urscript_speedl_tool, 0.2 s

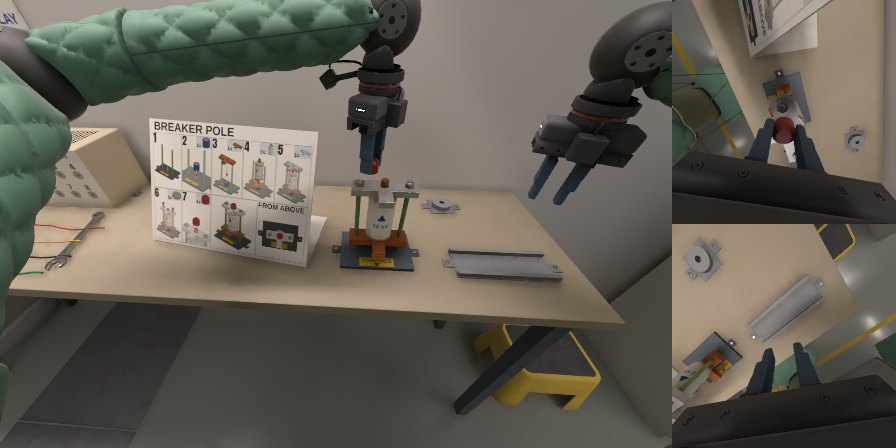R 369 241 367, 0 100 0, 87 0 -49, 27. L 65 214 431, -1 100 0, 56 1 83, 28. Camera 453, 0 64 76, 100 0 0

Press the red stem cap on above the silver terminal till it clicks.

speedl(in_tool([0.001, 0.003, 0.001, 0.00, 0.00, 0.00]), a=5) # right
rq_move(192) # right
speedl(in_tool([-0.099, 0.066, 0.017, 0.00, 0.00, 0.00]), a=5) # left
rq_move(255) # left
